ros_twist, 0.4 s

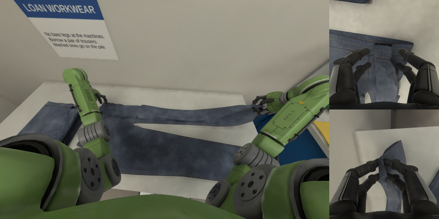R 497 -469 174, 40 -1 -92, -92 0 -40, 0, tips 18 -12 145, 18 4 143, -18 6 143, -18 -9 145. L 496 470 63, 0 0 -100, 100 0 0, 62, tips 19 39 147, 18 -39 147, -18 -38 147, -18 39 147. Base. Camera 105 6 662, 56 5 -82, 9 -100 0

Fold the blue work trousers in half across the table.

right_twist: {linear: {x: 0.000, y: 0.000, z: 0.000}, angular: {x: 0.00, y: 0.00, z: 0.00}}
right_gripper: {position: 0.000}
right_thumb: {thumb_x: 0.000, thumb_y: 0.000, thumb_z: 0.000}
right_index: {index_x: 0.000, index_y: 0.000, index_z: 0.000}
right_middle: {middle_x: 0.000, middle_y: 0.000, middle_z: 0.000}
right_ring: {ring_x: 0.000, ring_y: 0.000, ring_z: 0.000}
left_twist: {linear: {x: 0.018, y: 0.003, z: -0.006}, angular: {x: 0.01, y: 0.00, z: 0.00}}
left_gripper: {position: 0.062}
left_thumb: {thumb_x: 0.000, thumb_y: -0.015, thumb_z: 0.000}
left_index: {index_x: 0.000, index_y: 0.016, index_z: 0.000}
left_middle: {middle_x: 0.000, middle_y: 0.016, middle_z: 0.000}
left_ring: {ring_x: 0.000, ring_y: -0.016, ring_z: 0.000}
cmd_vel: {linear: {x: 0.000, y: 0.000}, angular: {z: 0.000}}
